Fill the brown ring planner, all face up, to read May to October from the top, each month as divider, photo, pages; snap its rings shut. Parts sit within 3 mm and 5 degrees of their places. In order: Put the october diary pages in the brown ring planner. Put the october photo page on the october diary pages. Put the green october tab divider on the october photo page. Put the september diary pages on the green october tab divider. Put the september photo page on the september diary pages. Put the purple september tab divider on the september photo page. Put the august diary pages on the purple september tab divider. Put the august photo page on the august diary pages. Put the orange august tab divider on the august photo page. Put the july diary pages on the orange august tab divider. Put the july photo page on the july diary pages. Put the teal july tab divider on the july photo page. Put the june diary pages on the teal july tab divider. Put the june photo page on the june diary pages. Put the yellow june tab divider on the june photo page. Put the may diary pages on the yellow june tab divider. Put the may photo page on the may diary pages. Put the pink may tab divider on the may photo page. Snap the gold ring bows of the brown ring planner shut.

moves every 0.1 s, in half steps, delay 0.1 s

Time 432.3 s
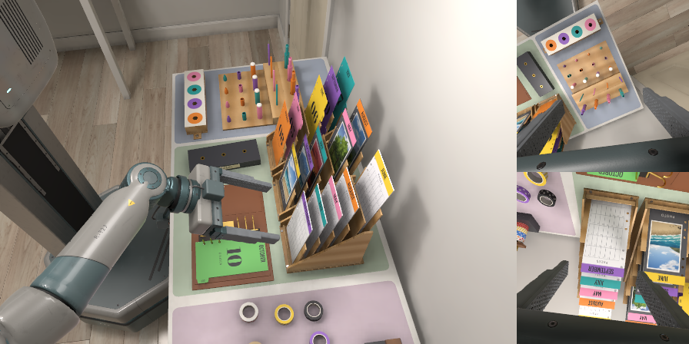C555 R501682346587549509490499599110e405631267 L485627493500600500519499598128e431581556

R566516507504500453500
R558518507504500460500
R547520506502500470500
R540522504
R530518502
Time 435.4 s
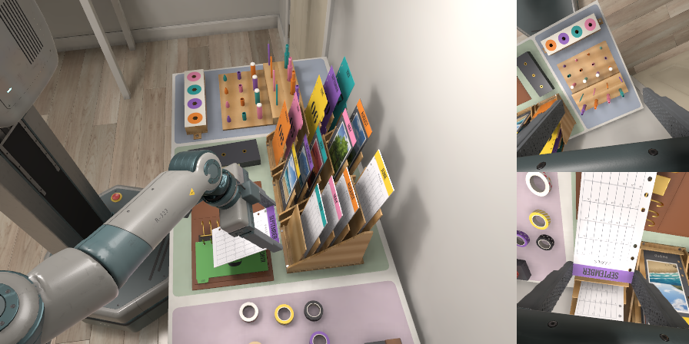C555 R498698344542591504490500599094e422611276 L485627493501600501519499598128e431581556

R467570494494500549500
R470570496496500549500
R474566496495500545500
R477558498496502538500
R483546498496500530500
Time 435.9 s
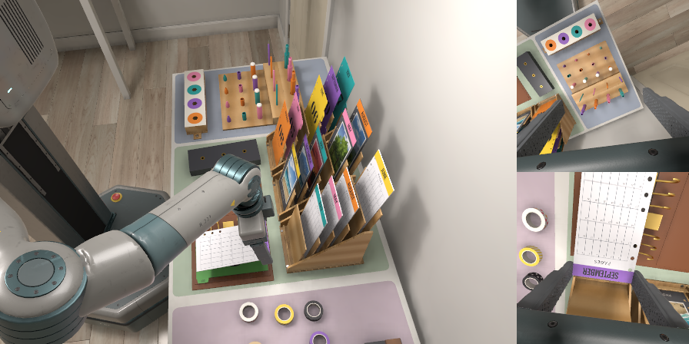C555 R492713344510600501490500599094e430615286 L485627493501600501519499598128e431581556

R487538499499500521500
R491528498499500513500
hold
R498504499
hold
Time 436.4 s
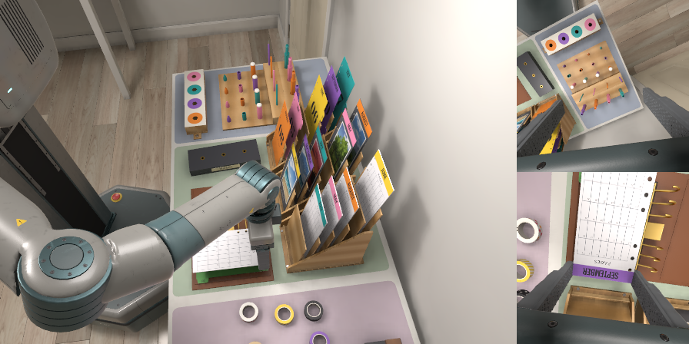C555 R491719343499600500490500600094e433618290 L485627493501600500519499598128e430581556

R498498501499500498500
hold
R498498499
R498500499
R498504499
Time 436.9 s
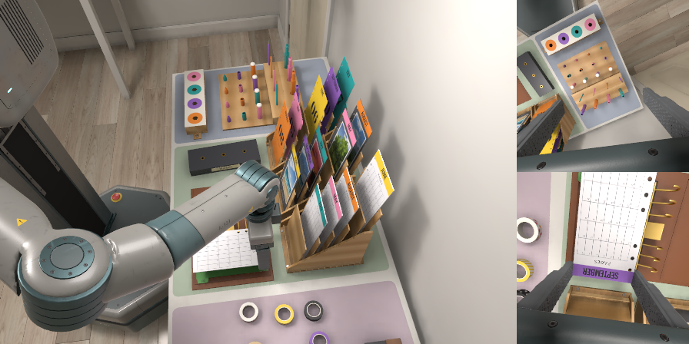C555 R491719344500600500490500600094e433618290 L485627494500600500519499598128e430581556

R498510501
R498516501
R498520501e505510511
R498522499499500498500e505510509
R498522499
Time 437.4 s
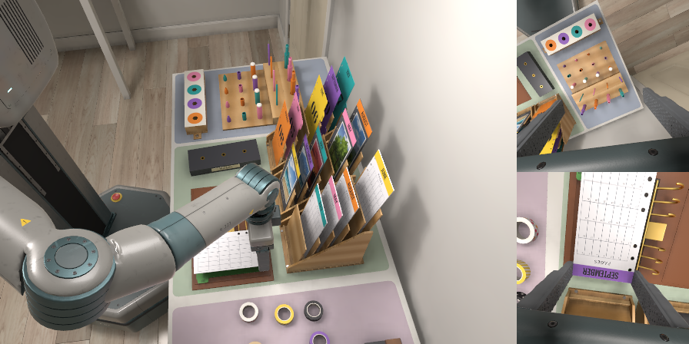C555 R491722344500600500490500600094e433620291 L485627493500600500519499598128e431581556

R498522499
R498520499
hold
R498506499
hold
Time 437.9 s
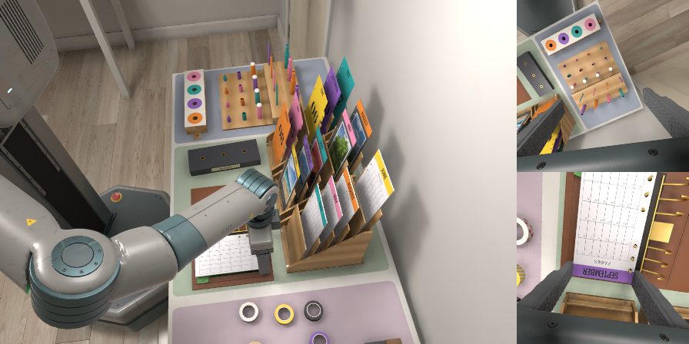C555 R491726344501600500490501600094e433622292 L485627494500600500519499598128e431581556

hold
hold
R498498499500500500516
hold
hold
hold
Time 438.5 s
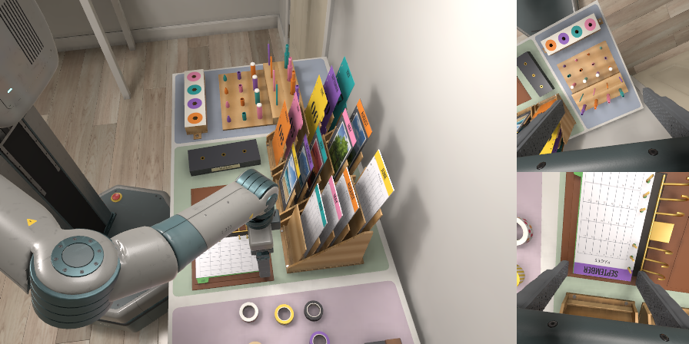C555 R491726344501600500490501600110e433622292 L485627494500600500519499598128e431581556

R498494499501500498500
R502468501502500485500
R505436505504500468500
R506410513505500455500
R504400522506500451500e462456444
R502402531506500451500e467464455
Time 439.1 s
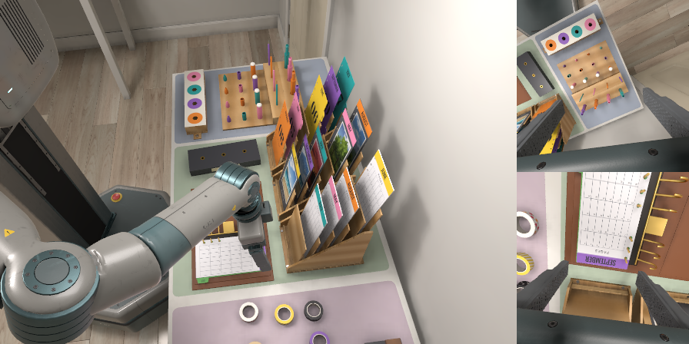C555 R492714346522598501490501600110e428616283 L485627493500600500519499598128e431581556

R502404539506498451500
R502406545506498453500
R503406549506498451500
R504408555508500450500
R503412559508500450500e499520504
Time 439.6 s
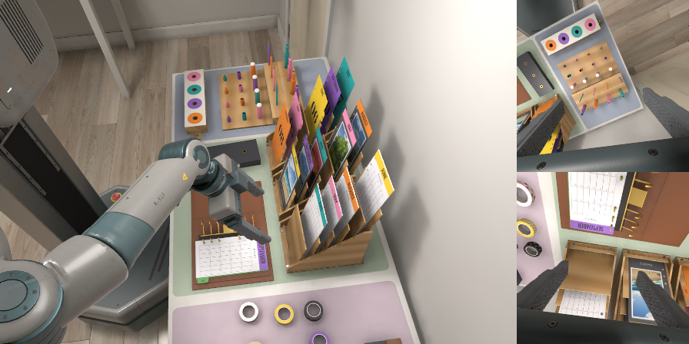C555 R493695355554584505490501599110e423614277 L485627494500600500519500598128e431581556

R507416566508500450500
R513422571506500451500
R524430576506500451500
R535438578506500451500e532554551
R549454576505500449500e534560559
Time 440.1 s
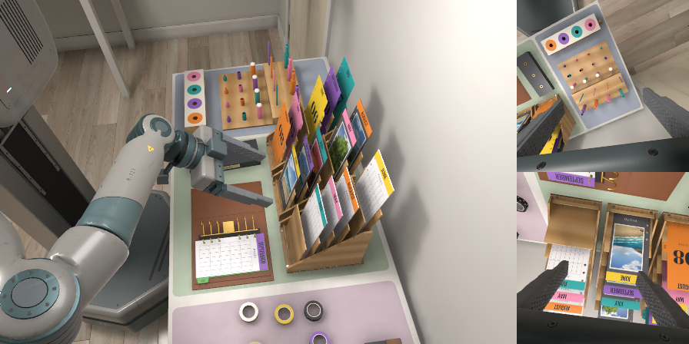C555 R497679370579560508490500599110e427621283 L485627494500600500519499598128e431581556

R560472571507500448500e531564562
R572492560507500448500
R579504547506500451500
R575516534503498458500
R568522521503498466500e503558541
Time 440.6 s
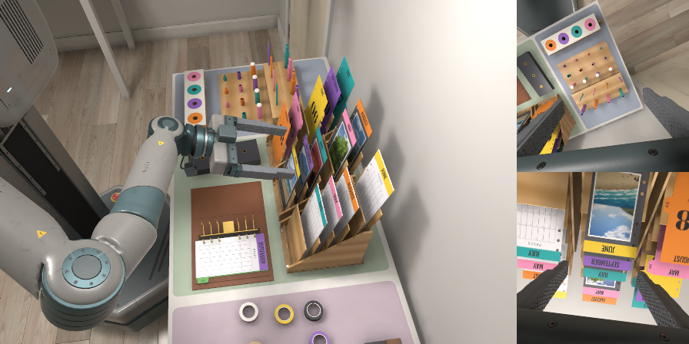C555 R512677382595530510490500599110e431636295 L485627494500600500519499598128e431581556

R555524512
R543522505501500489500
R525514502
hold
hold
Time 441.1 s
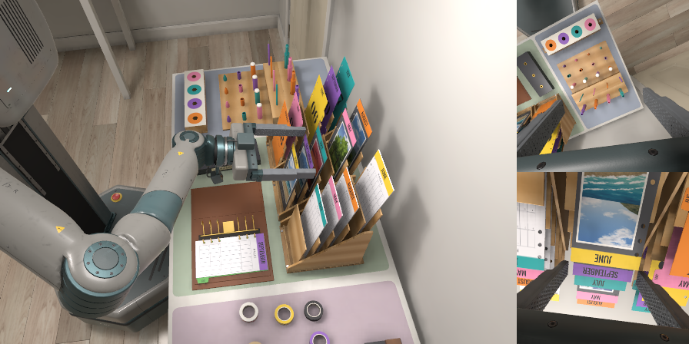C555 R521681384597520510489500599110e432641300 L485627494500600500519499598128e431581556

hold
R497498497500500500482
hold
hold
hold
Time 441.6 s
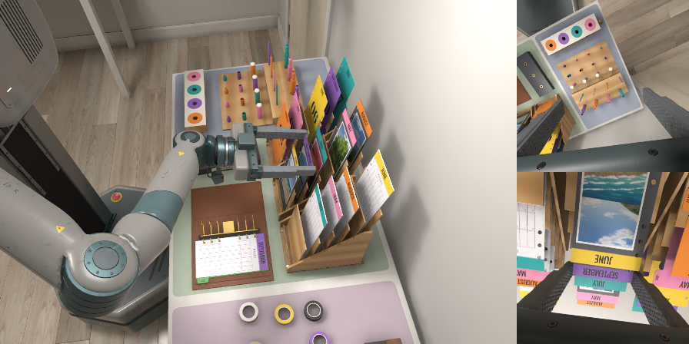C555 R521681384597521510490500599094e432641300 L485627494500600500519499598128e431581556

R499490498
R504452499500500500497e511470495
R511406501e520440490
R516370500e526416489
R517358502e526408489
R516356500e522408490
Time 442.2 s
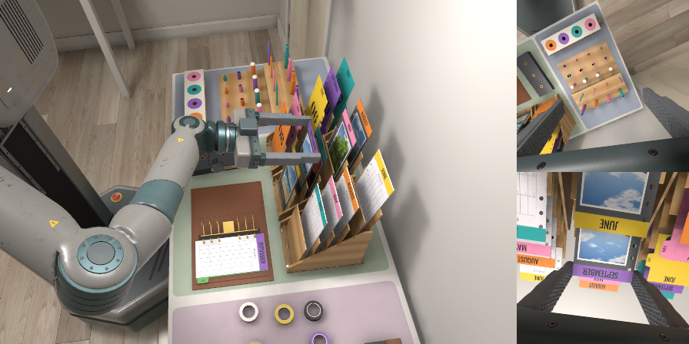C555 R523664384597521510490500599094e435630298 L485627494500600500519499598128e431581556

R515356500e521402492
R509360495499500504500
R501370487499500511500
R483402465498500523500e492394469
R464440443497500534500e475398451 Le505502497
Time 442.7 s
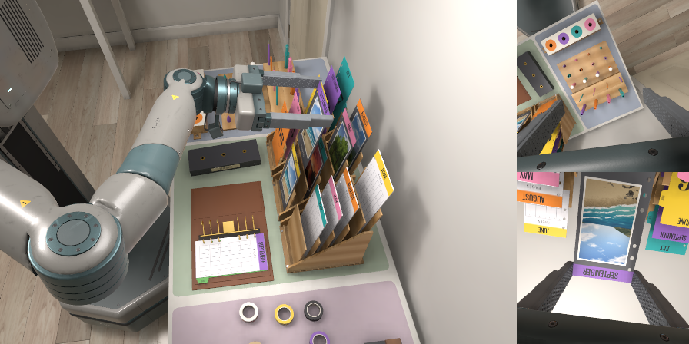C555 R525637383596526510490500599094e437609295 L485627494500600500519500598128e431581556

R450498428495500543500e462422442 Le505500497
R445546424496500547500e458452443
R444588428496500549500e462480450 Le503496497
R447602433496500547500e466494459
R451608439494500547500e473500468
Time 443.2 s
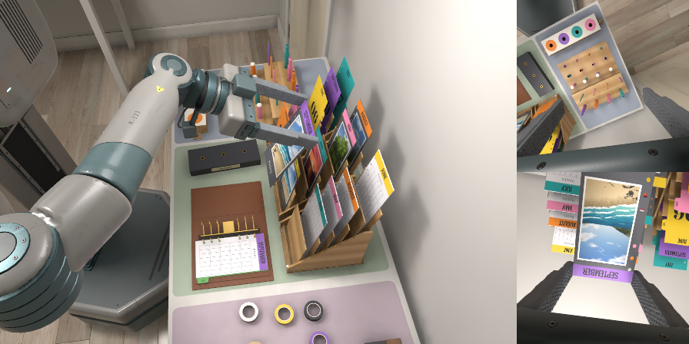C555 R515645368583555509490500599094e429599283 L485627493501600501519499598128e431581556

R452610442494500547500e479504477
R452612444494500549500e485504481 Le505498497
R451612447496500549500e489506489
R453614448496500549500
R455616454496500547500
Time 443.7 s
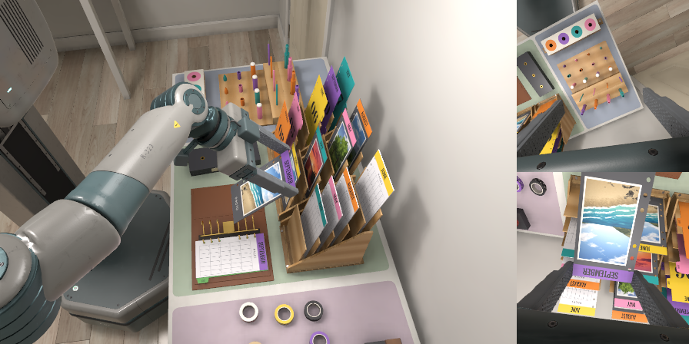C555 R505669357560580507490500599094e425600279 L485627493500600500519499598128e431581556

R455618456494500547500
R456616458494500547500
R456616460494500547500e518530520
R459616461496500547500e521532525
R462616467496500547500e528542536
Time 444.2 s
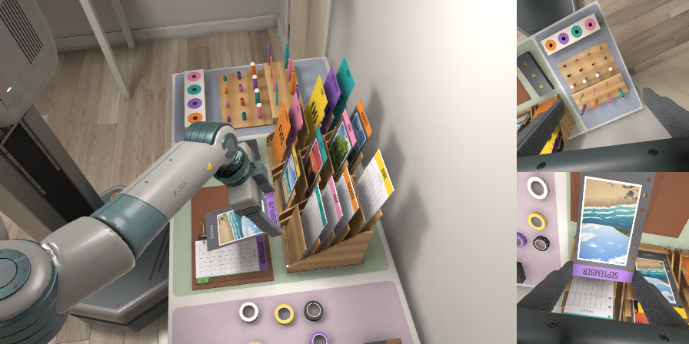C555 R497694349530595503490500599094e427606281 L485627493501600500519499598128e431582556

R465612468496502547500
R469604477495500543500
R475590482495500535500
R483568490497500521500
R490550492
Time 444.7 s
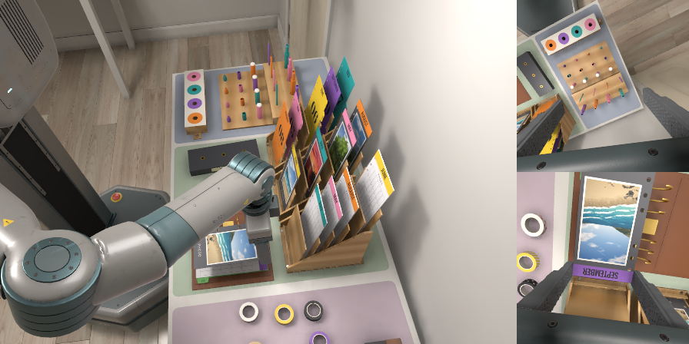C555 R492715344501600500490500599094e433616289 L485627493500600500519499598128e431581556

R495528495
R497512497500500500500
hold
hold
hold
R498504499499500498500
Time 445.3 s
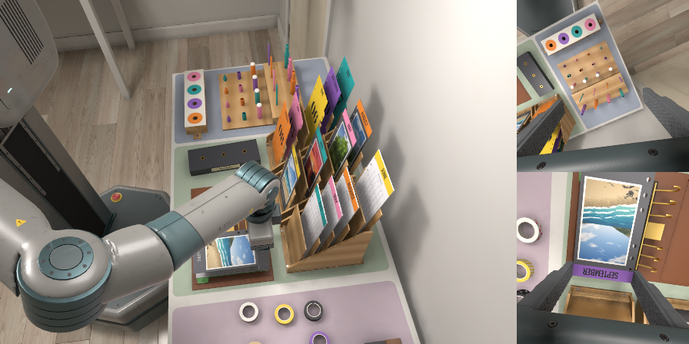C555 R491718343500600500490500600094e433618290 L485627494500600500519499598128e431581556

R498512499
R496518499499502498500
R496522499
R498522499
R499522498e502510508
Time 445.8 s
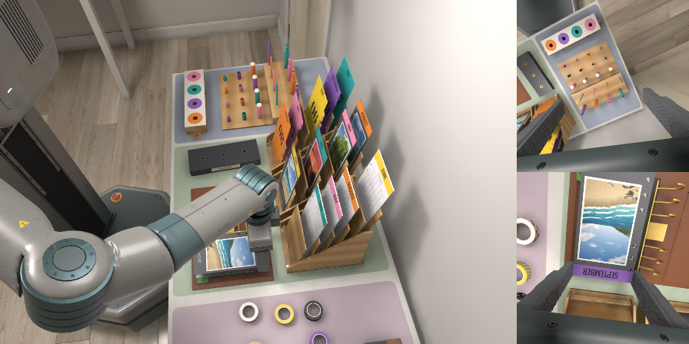C555 R491722343501600500491500600094e433621290 L485627493500600500519499598128e431581556

R499522498
R498522499
R498516499
hold
hold
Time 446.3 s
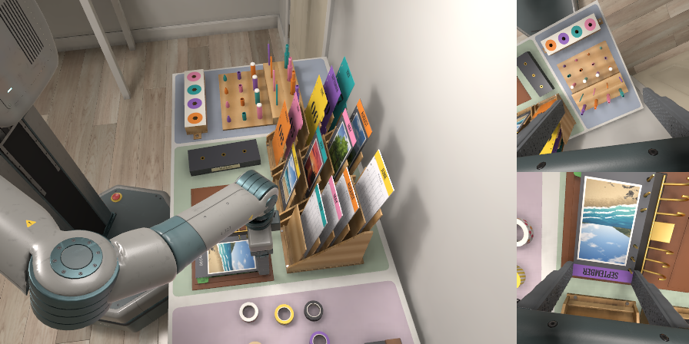C555 R491726343501600500491500600094e433622291 L485627494500600500519499598128e431581556

hold
R498498499502500499516
hold
hold
hold
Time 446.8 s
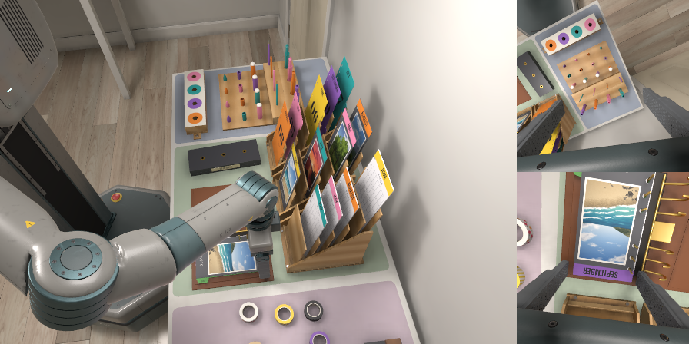C555 R491726343501600501491499600110e433623291 L485627494500600500519499598128e431581556

R498492501499500496500
R503456510500500485500
R508416521502500470500
R512386538504500460500e481440460
R514378554505498455500
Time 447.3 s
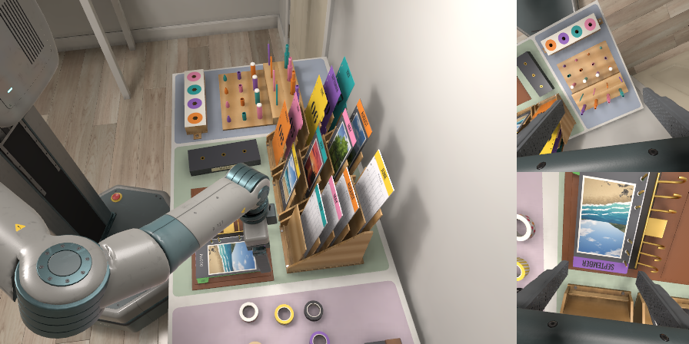C555 R492716346514599501491500600110e430617286 L485627493500600500519500598128e431581556

R517380570505498455500
R519386580507500455500
R521392587507500455500
R522396591507500455500e521482525
R526398597506498453500
